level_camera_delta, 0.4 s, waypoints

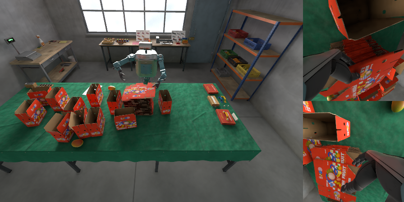R -368 951 1516, 74 17 -65, -13 98 11, 75, tips 15 1 124, 21 89 125, 4 94 125. L 33 1035 1415, -83 -1 -56, -2 -100 5, 5, tips 15 -34 124, 22 -54 125, 3 -55 125. Base. Camera 1322, 1 67 74, 100 -1 0

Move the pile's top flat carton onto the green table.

R500500500500500500472t500513500i500488500m500486500 L501486509491500517495t502480493i498513495m501507497 B500500500
